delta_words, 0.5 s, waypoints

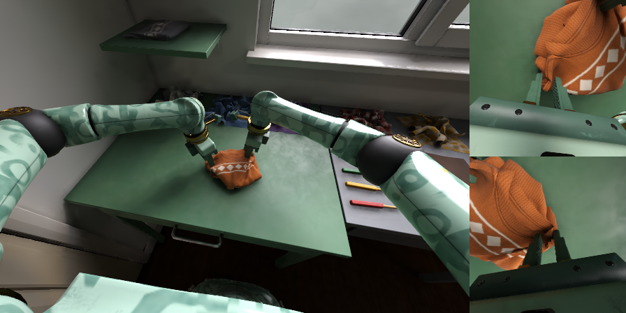R 53 479 395, -15 99 3, 24 0 97, 22. L -91 475 349, 15 99 -1, 59 -10 -80, 21. Base. Head 8 52. Camera 1265, 0 79 61, 100 0 0

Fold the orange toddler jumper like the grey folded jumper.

R away 1 tipaway 0 close 6 L right 0 tipaway 0 close 4 B500500500 E500499
